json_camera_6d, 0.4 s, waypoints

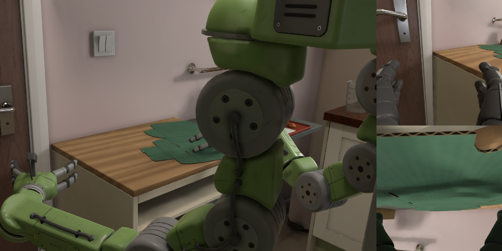R 100 61 1337, -41 44 80, -87 10 -49, 126, tips 17 -101 127, 18 101 130, -18 102 129, -18 -102 129. L -370 115 1005, -16 -26 95, 99 0 17, 126, tips 18 74 147, 18 -74 147, -18 -74 147, -18 74 147. Base. Camera 1327, 5 -96 -29
{"right": {"position": [0.100, 0.061, 1.337], "rotation": [0.296, 0.890, -0.346, -0.865, 0.096, -0.492], "gripper": 0.126, "thumb": [0.017, -0.101, 0.127], "index": [0.018, 0.101, 0.130], "middle": [-0.018, 0.102, 0.129], "ring": [-0.018, -0.102, 0.129]}, "left": {"position": [-0.370, 0.115, 1.005], "rotation": [0.048, -0.965, -0.260, 0.985, 0.003, 0.171], "gripper": 0.126, "thumb": [0.018, 0.074, 0.147], "index": [0.018, -0.074, 0.147], "middle": [-0.018, -0.074, 0.147], "ring": [-0.018, 0.074, 0.147]}, "base": [0.000, 0.000, 0.000]}

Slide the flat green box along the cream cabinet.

{"right": {"position": [0.062, 0.085, 1.297], "rotation": [0.393, 0.873, -0.289, -0.776, 0.147, -0.613], "gripper": 0.126, "thumb": [0.022, -0.100, 0.128], "index": [0.018, 0.102, 0.129], "middle": [-0.018, 0.102, 0.129], "ring": [-0.018, -0.102, 0.129]}, "left": {"position": [-0.371, 0.115, 1.005], "rotation": [0.047, -0.965, -0.259, 0.985, 0.002, 0.171], "gripper": 0.126, "thumb": [0.018, 0.074, 0.147], "index": [0.018, -0.074, 0.147], "middle": [-0.018, -0.074, 0.147], "ring": [-0.018, 0.074, 0.147]}, "base": [0.000, 0.000, 0.000]}
